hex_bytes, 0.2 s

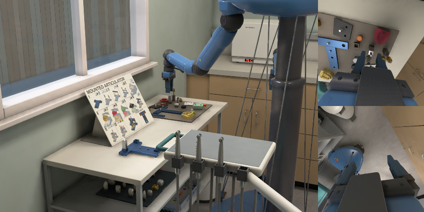R 771 680 2658, 0 100 0, 82 0 57, 94. L 59 666 2547, 0 100 0, 42 0 91, 34. Base. Camera 1563, 0 29 96, 100 1 0

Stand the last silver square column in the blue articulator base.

8008008008008008000007F97FE802800800800A45800800800
